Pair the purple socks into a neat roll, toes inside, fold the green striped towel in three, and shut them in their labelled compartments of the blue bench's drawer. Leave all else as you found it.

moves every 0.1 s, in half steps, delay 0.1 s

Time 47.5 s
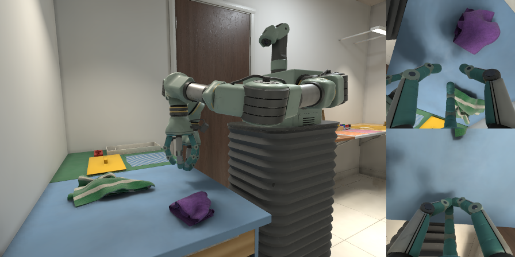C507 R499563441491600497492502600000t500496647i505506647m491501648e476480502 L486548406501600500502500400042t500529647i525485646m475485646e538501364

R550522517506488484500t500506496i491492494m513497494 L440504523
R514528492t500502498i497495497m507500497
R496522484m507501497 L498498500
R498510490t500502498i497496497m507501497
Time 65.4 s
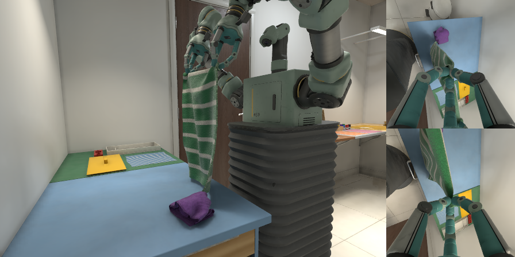C507 R500465450463591481409468526003t500492647i508505648m490505649e510422530 L521468405461591483443462427006t500509647i510495647m490492646e567440354

hold
hold
L502498496498500498500
L504498498
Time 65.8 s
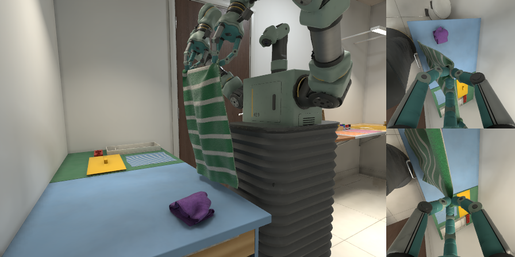C507 R499465450463591481409468525003t500492647i508505648m490505649e510422530 L521468405461591482444462427006t500509647i510495647m490492646e567439354

hold
hold
hold
hold
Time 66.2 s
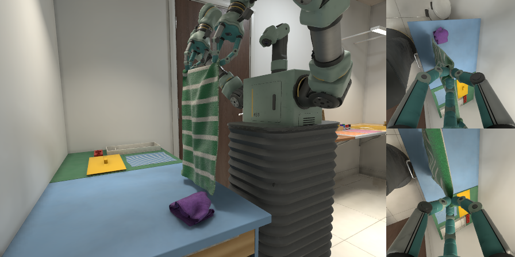C507 R499465450463591481409468525003t500492647i508505648m490505649e511422530 L522468405461591482444462427006t500509647i510495647m490492646e567439354

hold
hold
B499499500
B492493500
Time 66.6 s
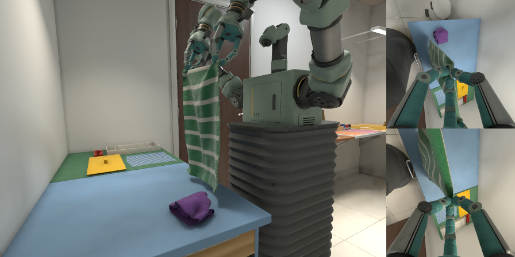C507 R499465450463591481409468525003t500492647i508505648m490505649e511422530 L521468405461591482444462427006t500509647i510495647m490492646e567439355

R500500504 B482483500
B471472500
B463465499
B458460499
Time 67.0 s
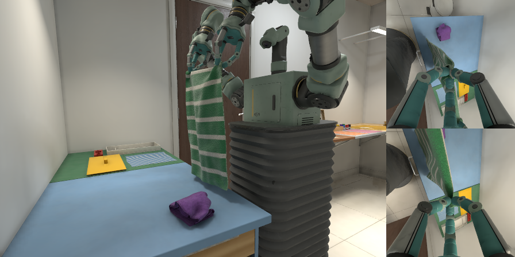C507 R505465464463591481409468525003t500492647i508505648m490505649e516422545 L527468418462591483444462426006t500509647i510495647m490492646e572438369

B457460499
B461463500
B468469500
B477478500
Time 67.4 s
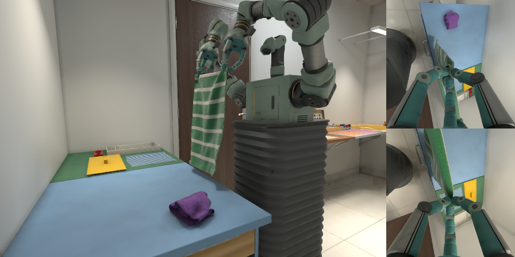C507 R513464488462591480409468526003t500492647i508505648m490505649e524422566 L535467443461590482444461427006t500509647i510495647m490492646e580439390

B488489499
hold
hold
hold
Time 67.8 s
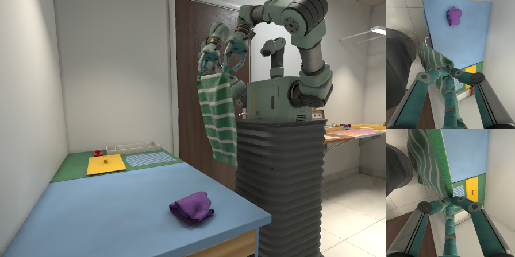C507 R514465490463591481409468526003t500492647i508505648m490505649e525422569 L536468444461591482444462427006t500509647i510495647m490492646e582439394

hold
hold
hold
hold
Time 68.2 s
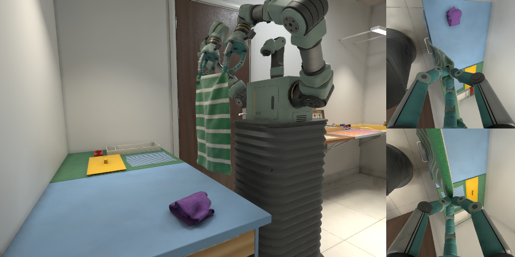C507 R514465491463591481409468526003t500492647i508505648m490505649e526422570 L536468445461590482444462427006t500509647i510495647m490492646e582439394

hold
hold
hold
hold
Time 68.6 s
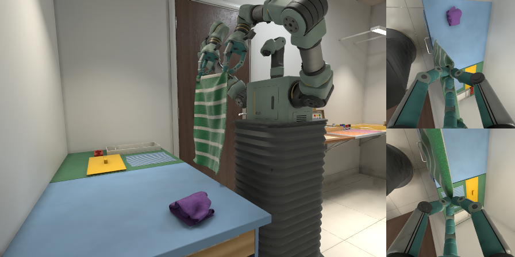C507 R514465490463591481409468526003t500492647i508505648m490505649e525422570 L536468445461591482443462427006t500509647i510495647m490492646e582439394

R504498502500500500500 L504496502500500500500
hold
R502498502
hold
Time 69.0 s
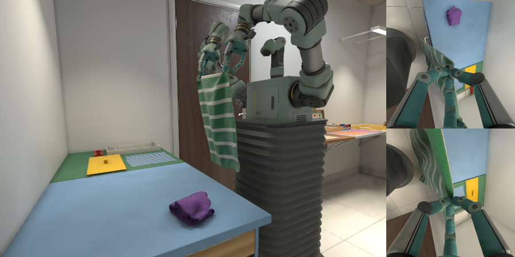C507 R515464490463591481409468525003t500492647i508506648m490505649e526422570 L536467445461590483444462427006t500509647i510495647m490492646e582439394

hold
hold
hold
hold
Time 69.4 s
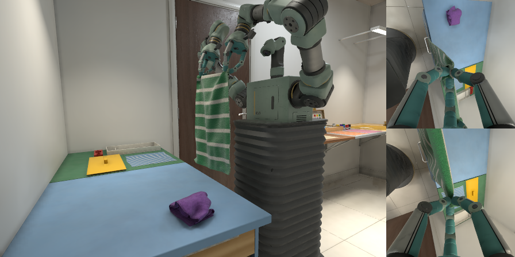C507 R514464490463591481409468525003t500492647i508506648m490505649e526422570 L536467445461590483444462427006t500509647i510495647m490492646e582439394

hold
hold
hold
hold
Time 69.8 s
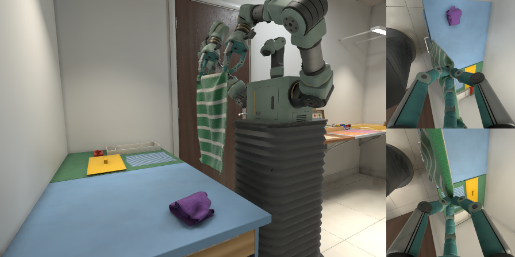C507 R514464490463591481409468525003t500492647i508506648m490505649e526422570 L536467445461590483444462427006t500509647i510495647m490492646e582439394

hold
hold
hold
hold
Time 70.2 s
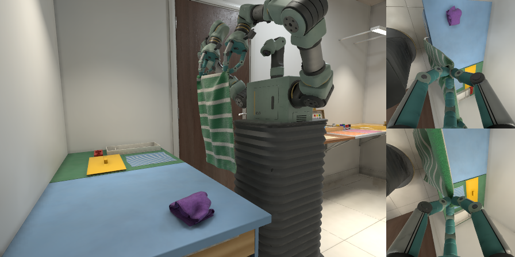C507 R514464490463591481409468525003t500492647i508506648m490505649e526422570 L536467445461590483444462427006t500509647i510495647m490492646e582439394

hold
hold
hold
hold
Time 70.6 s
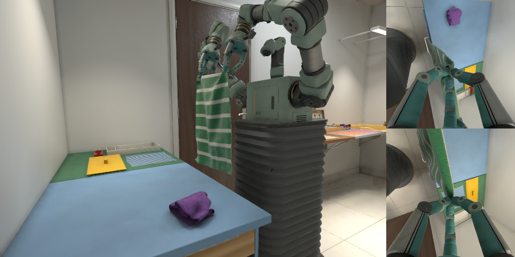C507 R514464490463591481409468525003t500492647i508506648m490505649e526422570 L536467445461590483444462427006t500509647i510495647m490492646e582439394

hold
hold
hold
hold
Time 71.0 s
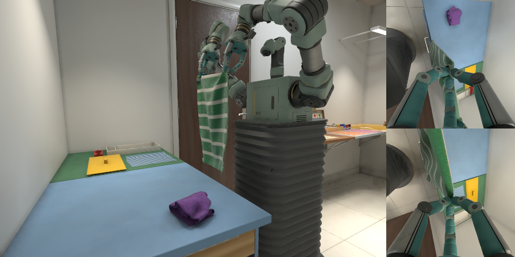C507 R514464490463591481409468525003t500492647i508506648m490505649e526422570 L536467445461590483444462427006t500509647i510495647m490492646e582439394

hold
hold
hold
hold
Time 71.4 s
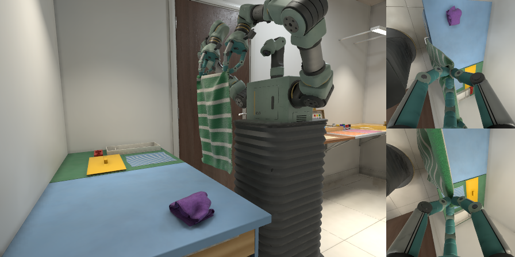C507 R514464490463591481409468525003t500492647i508506648m490505649e526422570 L536467445461590483444462427006t500509647i510495647m490492646e582439394

hold
hold
hold
hold
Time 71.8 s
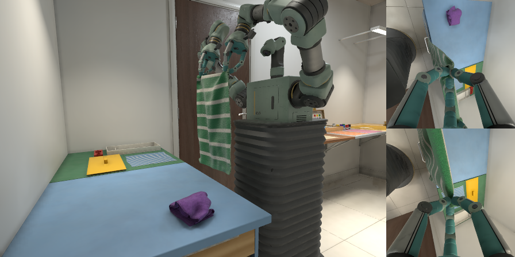C507 R514464490463591481409468525003t500492647i508506648m490505649e526422570 L536467445461590483444462427006t500508647i510495647m490492646e582439394

hold
hold
hold
hold
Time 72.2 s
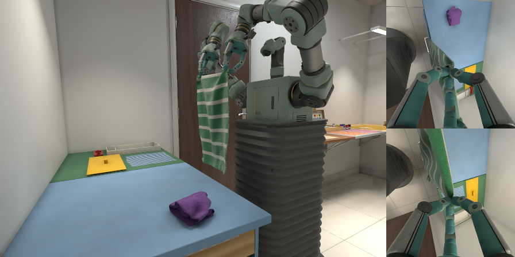C507 R514464490463591481409468525003t500492647i508506648m490505649e526422570 L536467445461590483444462427006t500508647i510495647m490492646e582439394

hold
hold
hold
hold
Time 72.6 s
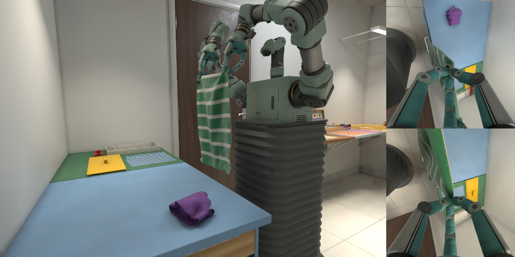C507 R514464490463591481409468525003t500492647i508506648m490505649e526422570 L536467445461590483444462427006t500508647i510495647m490492646e582439394

hold
hold
hold
hold
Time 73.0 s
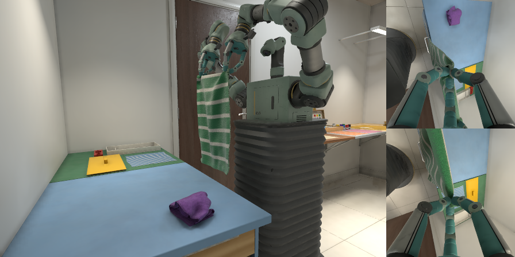C507 R514464490463591481409468525003t500492647i508506648m490505649e526422570 L536467445461590483444462427006t500508647i510495647m490492646e582439394

hold
hold
hold
hold
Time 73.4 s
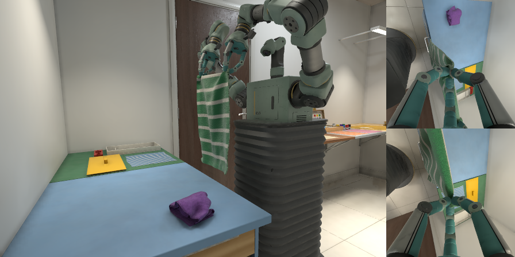C507 R514464490463591481409468525003t500492647i508506648m490505649e526422570 L536467445461590483444462427006t500508647i510495647m490492646e582439394

hold
hold
hold
hold
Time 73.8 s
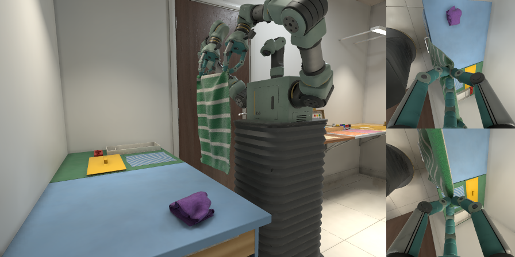C507 R514464490463591481409468525003t500492647i508506648m490505649e526422570 L536467445461590483444462427006t500508647i510495647m490492646e582439394

hold
hold
hold
hold
hold
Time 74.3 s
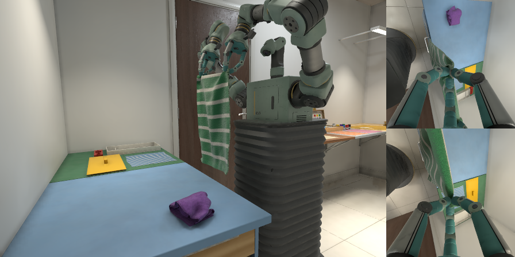C507 R514464490463591481409468525003t500492647i508506648m490505649e526422570 L536467445461590483444462427006t500508647i510495647m490492646e582439394

hold
R516524498506502492500 L514526506504500490500
R530554495510500484500 L524556513506500480500
R528588491512500482500 L522590512508500478500
R512610490510500484500 L506610504508500480500
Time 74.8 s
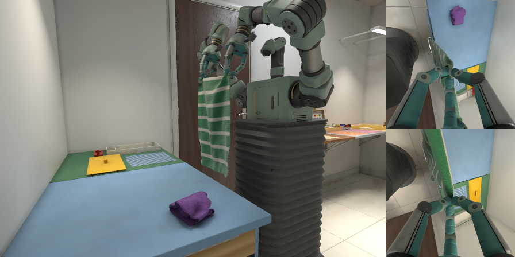C507 R518470490469594484407473524003t500492647i507506648m490505649e522424567 L539474447468593485442468426005t500508647i510495647m491493646e578444393

R490618486508500488500 L486618494506500486500
R470614481 L468612485504500492500
R443594471 L445592475
R423576464500498502500 L425574464500498504500
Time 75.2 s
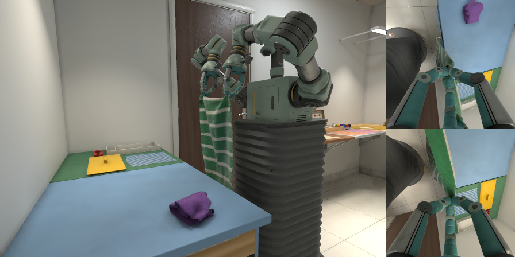C507 R516490487475596488405478523003t500492647i507506648m490505649e514431562 L537493446475596488439475425005t500508647i510494647m491493646e572457390

R409558456498498506500 L413558458498496506500
R403552452498496508500 L407550454498496508500e488552490
R401548450496496508500 L405544454498498508500
R399548452496498508500 L405544454496498508500
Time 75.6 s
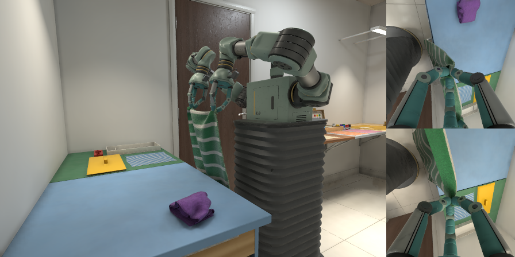C507 R497504478473595487405476522003t500492647i507506648m490505649e505442554 L519507437473595487442473423005t500508647i510494647m491493646e569469387

R399548452496498508500 L405544454496498508500
R399548452496498508500 L407544454496498510500
R401548452496496510500 L405546452496498510500
R401548452496498510500 L403548452496498510500
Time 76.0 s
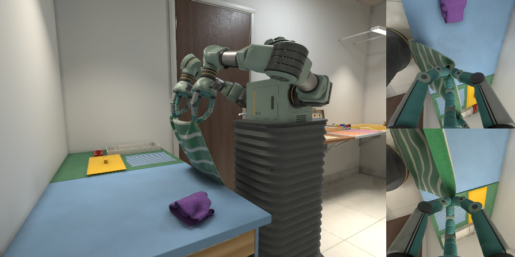C507 R478514469469594485406472521003t500492647i507506648m490505649e500450547 L500516428469594485444469423005t500508647i510495647m491493646e566476388

R401550452494498512500 L401550454496498512500
R403552452494498514500 L403550454494498516500
R403554452492498516500 L405552454492498518500
R405552452492498518500 L405550454492498518500e469542531
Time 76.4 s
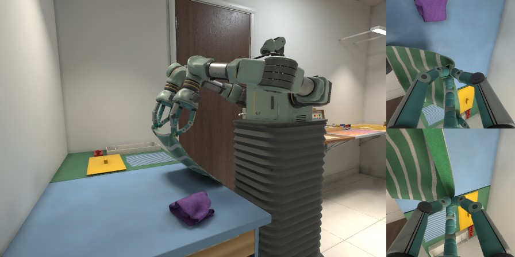C507 R459524460462591482408466521003t500492647i508506648m490505649e496461537 L481526419462591482447463424005t500508647i510495647m491493646e561485392

R403552454492498518500 L405550454492498518500
R403552454492498518500 L405550454492500518500e467538539
R403554452492500518500 L405550456492500518500e463538549
R405552452492500516500 L405548456494500518500
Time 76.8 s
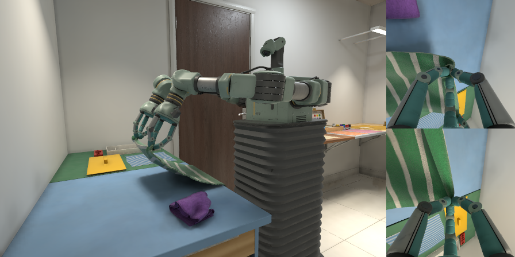C507 R439534450453586478412458521003t500492647i508506648m490505649e495473526 L463536409453585477452454425005t500508647i510495647m491493646e555492398

R413548456492498516500 L413544460494498516500
R421542462492498514500 L423540464494498514500
R447530473494500512500 L447526477494500512500
L476512491
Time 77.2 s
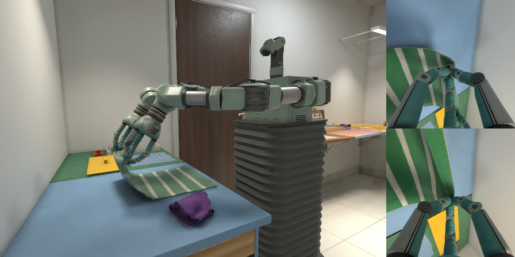C507 R422544442446580474416451523003t500492647i508506648m490505649e498488512 L446545402446580474457447427005t500508647i510495647m491493646e548498410

R498498498498500504500 L496498498
hold
hold
hold
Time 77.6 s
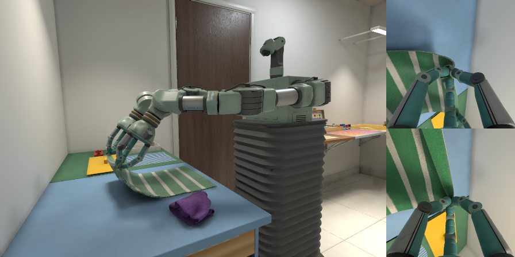C507 R420545441445579474417449523003t500492647i508506648m490505649e498489511 L444546401444579473458445428005t500508647i510495647m491493646e548499411

hold
hold
R510496506 L506496504
hold
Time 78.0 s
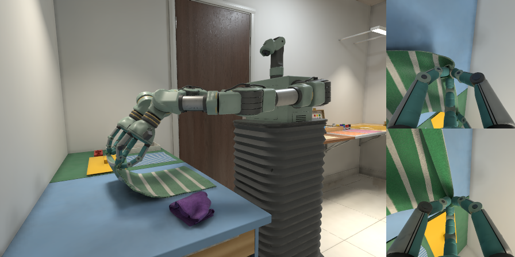C507 R420545441445579473417450523003t500492647i508506648m490505649e498488511 L444546401444579473458446428005t500508647i510495647m491493646e548499411

L506496504
hold
L506496502
hold
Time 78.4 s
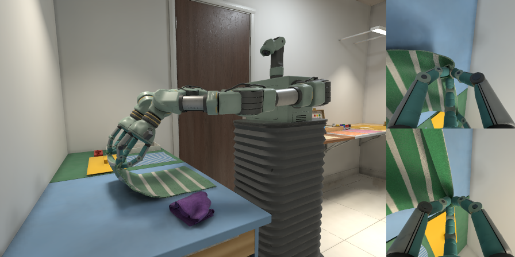C507 R421545441445579473417449523003t500492647i508506648m490505649e498488512 L444546401444579473458445428005t500508647i510495647m491493646e548499411

hold
hold
R516520508500502494500 L510516504502502494500
R528544511502504486500 L516538506504504488500
R540564517504508478500 L524558509506506480500
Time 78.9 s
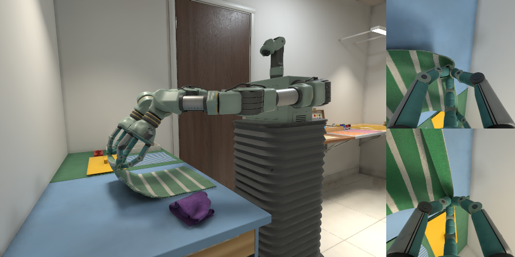C507 R422547442446580474416451524003t500492647i508506648m490505649e498490513 L445548401446580474456447427005t500508647i510495647m491493646e547500412

R546564521505508476500 L532558513505508474500
R557544527507508472500 L544540519507508470500
R567520533511508470500 L555518525509508470500
R573498534513506468500 L563500529513506468500
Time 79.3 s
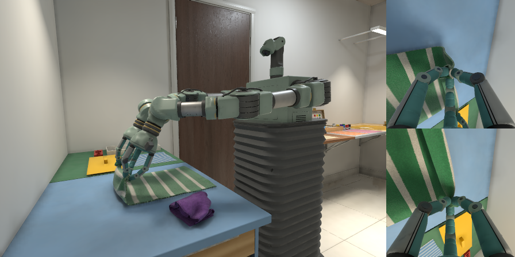C507 R431559446459589480410465527003t500492647i508506648m490505649e497491514 L451558404459589480445459428005t500508647i510495647m491493646e546501414

R575498536515506466500 L567498531513506466500
R573508536515506464500 L567508533515506466500
R571522534515504464500 L565522533515506466500
R565536533515504468500 L561536529515504468500
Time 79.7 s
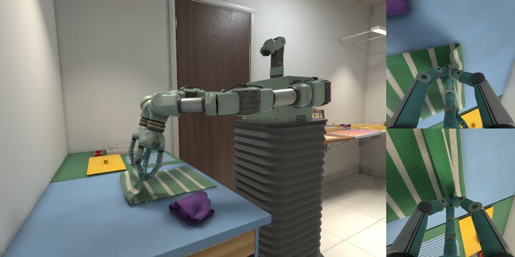C507 R444560452479597490406483528003t500492647i508506648m490505649e496489516 L462560410479597490435478427005t500508647i510494647m491493646e546499414

R559544529513504472500 L555542527513504470500
R546546521510502478500 L544546521512502478500
R532542517508502484500i470481475 L534542515508502484500t500478486m524516481
R518526514t500517489i477485482m525487481 L526526503t500484490i477513484m519513487
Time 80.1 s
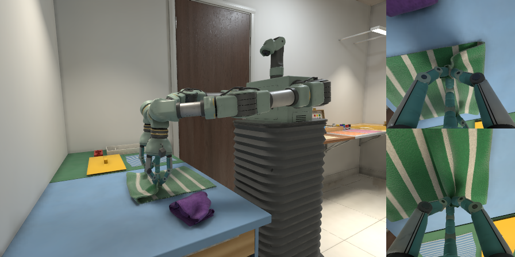C507 R454568457496600497404497529003t500492647i508506648m490505649e496493515 L471568414496600498431496428005t500508647i510494647m491492646e544503419

R506510514t500507496i490493493m513494492 L520510498502500496500t500496497i491505494m507506496
R504500516t500490499i507503498m496504497 L518498492t500510500i505497499m494499500
R506498520t500497500i502500499m501501498 L522496494t500506500i502498499m497500501
R515498524t500489500i509504499m495505498 L530496497t500513500i509494500m490496501
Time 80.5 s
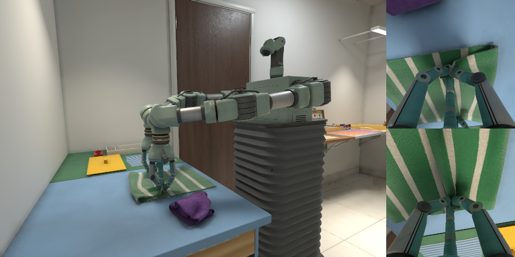C507 R456571459498600499404499529009t500488646i510506647m488506647e496494517 L474571414499600500431499428011t500513646i512494646m488493646e546504416

R525496527t500495500i506503500m497503499 L538496505t500505500i505497500m495498500
R541496529t500489500i512507499m490507499 L550496513t500508500i507496500m493496500
R551496531t500497500i504503500m496502500 L560496521t500503500i503498500m497498500
R563498535t500493500i506504500m493503501 L567496527t500505500i505497500m495497500
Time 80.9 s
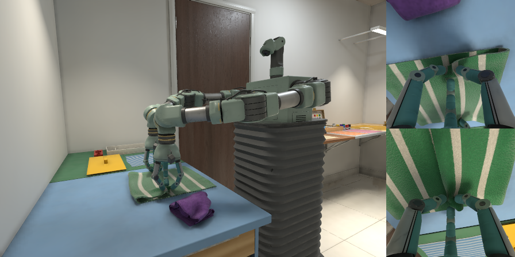C507 R460571464498600499404499529027t500479647i519511646m482511646e493491527 L481571415498600499431498428028t500522647i519489646m481489646e553504403

R567492533500502498500m496502501 L567494531
R561472531500518498500t500492500i505503500m493504500 L557480527500502500500t500506500i506497500m494496500
R557450529500536498500m495503500 L547464523500504498500m496497500
R567440535500554498500 L553450523502506498500m497498500e517482474
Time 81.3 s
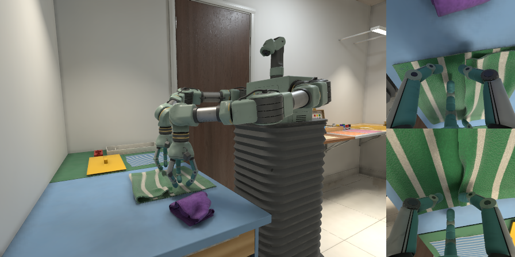C507 R472569470498600499407499536039t500472647i524514646m476514647e491486537 L492569420498600499430498428039t500528647i524486646m476486647e559504394

R585442540500564496500t500499500 L569446529502508498500e527482465
R587456542502564496500 L583454530502508498500
R577468536502554498500 L589464532500508498500
R547482523502534498500 L579476526500506498500
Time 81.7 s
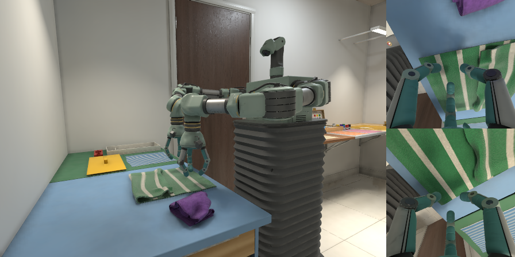C507 R486559477500600499427500568044t500470647i526515646m474515647e491480546 L504560425499600500427499432044t500530647i526485646m474485646e566500387

R520492512 L562482521502506498500
L536488513
hold
hold
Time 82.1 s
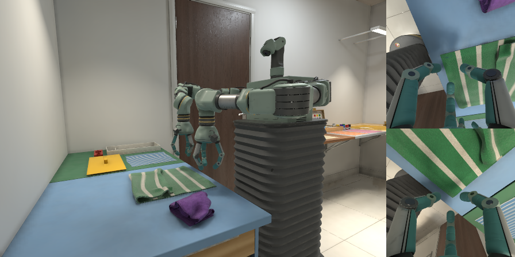C507 R490558479500600500434500575044t500470647i526515646m474515647e491479547 L515558428500600500425500434044t500530647i526485646m474485646e569500383

hold
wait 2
R502496500
R500496498 L500498500
hold
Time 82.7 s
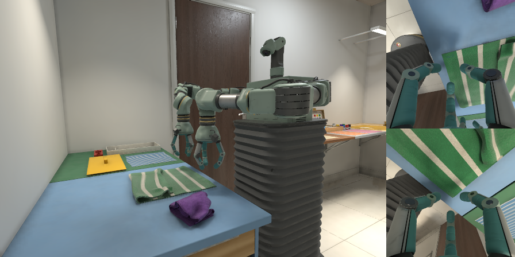C507 R490558479500600500434500575044t500470647i526515646m474515647e491479547 L515558428500600500425500434044t500530647i526485646m474485646e569500384

R500498500
hold
hold
R500524502 L502524502
R498550502500498502500 L500550500498498500500
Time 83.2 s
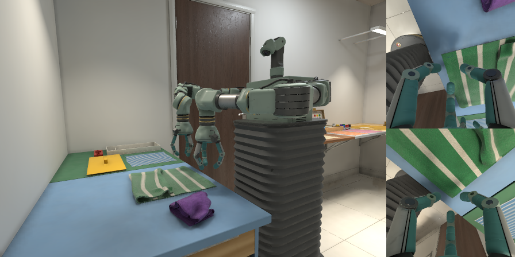C507 R489558479500600500434500575044t500470647i526515646m474515647e490480547 L514558428500600500425500434044t500530647i526485646m474485646e569500384

R496566500 L500566500
R496562500 L500562500
R500554500 L502556502
R502546502 L502546500
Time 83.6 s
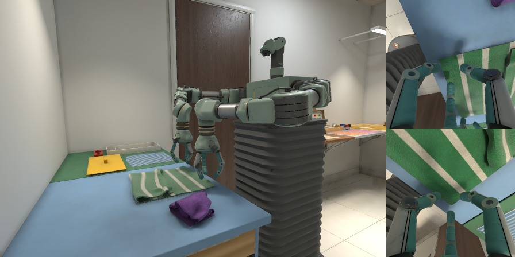C507 R488570479500600500434500575044t500470647i526515646m474515647e490488545 L514570428500600500425500433044t500530647i526485646m474485646e569508385

R502528502 L502528500
R502512502 L502510500
hold
hold
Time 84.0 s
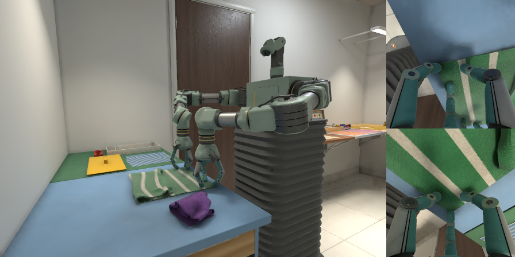C507 R489575479500600500434500575043t500470647i525515646m474515647e490490545 L514575428500600500425500433043t500530647i526485646m474485646e569510385

L502500500
Ri501501501 L502502500
R502502500
L502504500
Rt500501500i499499500m501499500 L502504502t500499500i499500500m501500500
R502502500t500509497i489493496m512493496 L500502504t500491497i488506496m511506496
R504502498t500518493i478487490m522487490 L500502504t500482493i478512490m521512490
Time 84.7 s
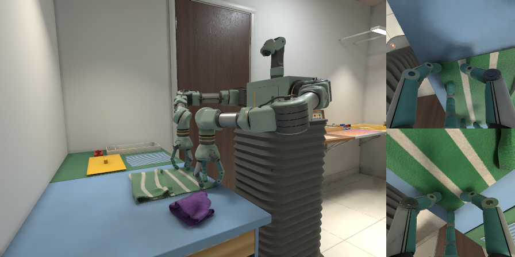C507 R489575479499600500434500575043t500471646i525515646m475515646e490490545 L514575428500600500425500433043t500529646i525486646m475485646e569511385

R504502496t500523490i473484485m527484485 L500504504t500478490i473515485m527516485
R504500496t500518492i479488488m520488488 L500502506t500483492i480512488m521512488
R504500496t500513495m514492493 L500500506t500488496i487508493m515508493
R504500496m514493493 L500500506t500488496
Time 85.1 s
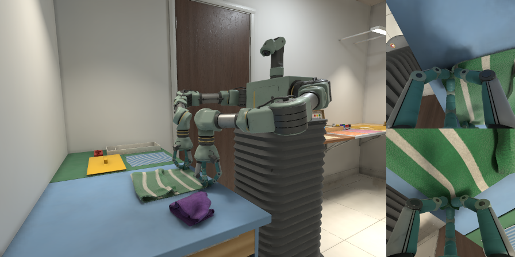C507 R489576478500600500434500575007t500486641i509504640m491504639e490491544 L514576429500600500425500433009t500515641i509495639m490495640e569511386

R504500496t500513495i485492491m515492492 L500502506t500487495i486508492m514508492
R504502496t500513494i484491490m516491491 L498504506t500486494i484509491m515509491
R504504496t500514493m516491490 L498504506t500485493i483510490m516509490
Ri483490489m517490489 L500504506
